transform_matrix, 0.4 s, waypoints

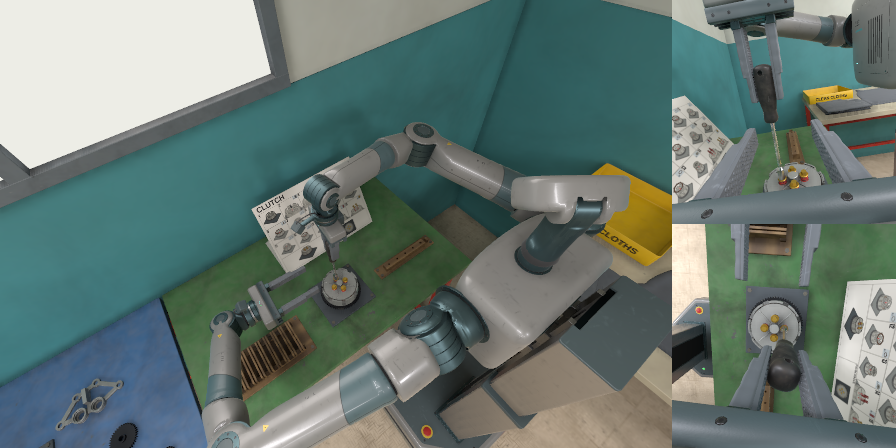R 450 245 270, 0 0 -100, 100 -9 0, 33. L 430 349 231, -5 -100 -3, -100 5 0, 70. Base. Camera -1 473 1065, 53 -30 -80, -57 -82 -8
right matrix: 0.093 0.996 0.000 0.450 0.996 -0.093 -0.001 0.245 -0.001 0.000 -1.000 0.270; gripper: 0.033
left matrix: -0.005 -0.999 -0.046 0.430 -0.033 0.046 -0.998 0.349 0.999 -0.003 -0.033 0.231; gripper: 0.070
base: 0.000 0.000 0.000

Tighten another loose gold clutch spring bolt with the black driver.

right matrix: 0.573 0.820 0.007 0.450 0.820 -0.573 -0.003 0.245 0.002 0.007 -1.000 0.270; gripper: 0.023
left matrix: -0.005 -0.999 -0.046 0.430 -0.033 0.046 -0.998 0.348 0.999 -0.003 -0.033 0.231
